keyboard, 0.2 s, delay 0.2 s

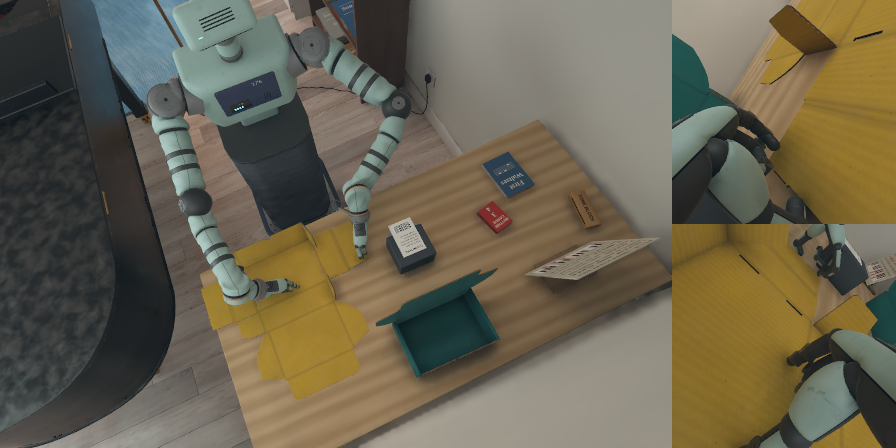R -307 1239 304, -1 100 -1, 97 1 25, 59, tips 13 -9 103, 13 88 104, 5 37 62. L -51 1242 437, 6 99 -15, -6 16 99, 30, tips 9 -10 91, 13 -68 91, 5 -37 62. Base. Camera 1250, -10 92 39, 99 11 0

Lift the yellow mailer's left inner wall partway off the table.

R> x15 L> a7 r17 s3 x2 thumb 2 0 0
